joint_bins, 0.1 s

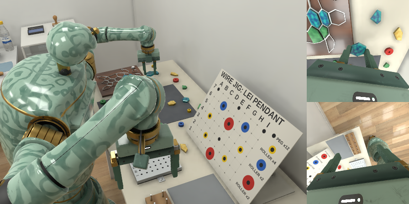R joints 167 68 -117 101 -128 156 -137, 419 -399 314, 0 1 -100, -97 -26 -1, 110. L joints 105 102 -88 111 125 -109 -40, 371 538 65, 2 1 -100, 99 10 2, 41. Torso joints 191. Base. Camera 473 -843 812, -6 83 -56, 100 3 -5

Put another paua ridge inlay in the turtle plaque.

128 128 128 128 128 128 128 255 123 145 131 139 126 134 153 73 128 128 128 128
